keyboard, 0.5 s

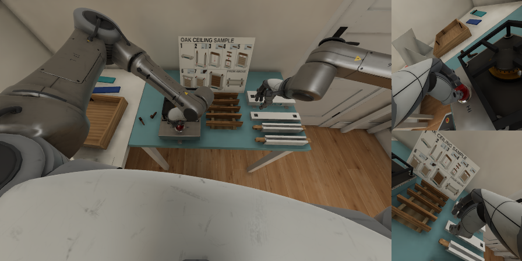R 281 450 374, 0 100 0, 4 0 100, 26, tips 15 29 134, 26 72 136, 7 72 135, -11 43 71. L -87 577 344, 0 100 0, 100 0 -1, 9, tips 17 -38 134, 25 -62 135, 6 -63 134, -11 -47 60. Base. Head 10 62. Camera 663, 0 88 47, 100 0 0

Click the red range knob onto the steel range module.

R> x1 L> d1 f8 q1 x9 thumb 1 -5 -2 index 0 3 -2 middle 0 1 0
